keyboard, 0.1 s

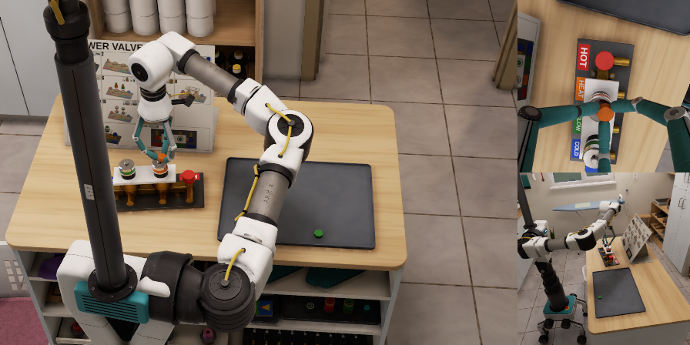R -234 1342 1296, 0 100 -1, -34 0 -94, 17, tips 0 -13 199, 14 8 199, -13 8 199. Base. Camera 1495, 1 74 68, 100 -1 0

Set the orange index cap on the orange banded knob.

> x15
